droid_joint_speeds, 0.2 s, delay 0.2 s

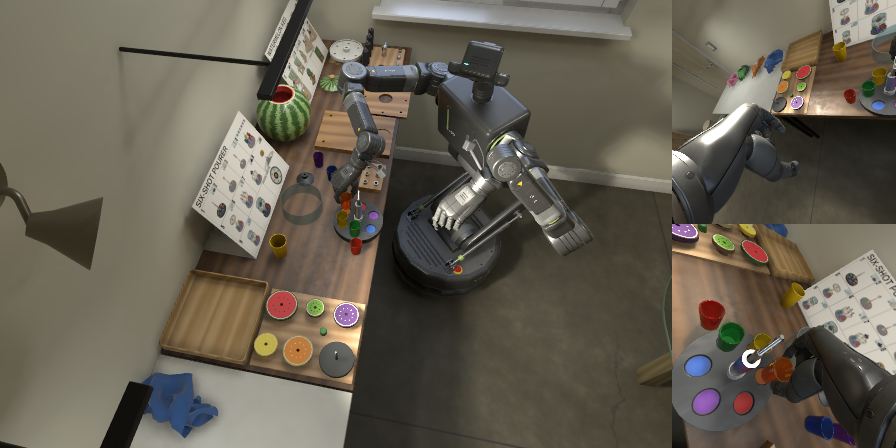R joints 111 19 -95 96 65 -79 79, 565 1 97, -1 0 -100, 100 3 -1, 20, tips 15 22 125, 15 69 125, 6 45 62, -10 42 56, -22 41 51. L joints 127 70 -67 107 90 -103 37, 435 351 319, 0 0 -100, -100 0 0, 33, tips 15 -13 125, 15 -80 126, 6 -43 74, -10 -41 66, -22 -39 59. Torso joints 174. Base. Camera 982 818 1314, -23 -50 -83, -89 46 -3

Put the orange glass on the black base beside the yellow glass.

[0.00, -0.02, 0.00, -0.02, 0.02, -0.02, -0.01, 0.94, 0.000, 0.000, 0.000, 0.000, 0.000, 0.000, 0.000, 0.000, 0.000, 0.000, 0.000, 0.000, 0.000, 0.000, 0.000, 0.00, 0.00, 0.00, 0.00, 0.00, 0.00, 0.00, 0.65, 0.000, 0.000, 0.000, 0.000, 0.000, 0.000, 0.000, 0.000, 0.000, 0.000, 0.000, 0.000, 0.000, 0.000, 0.000, 0.000, 0.000, 0.000, 0.00]
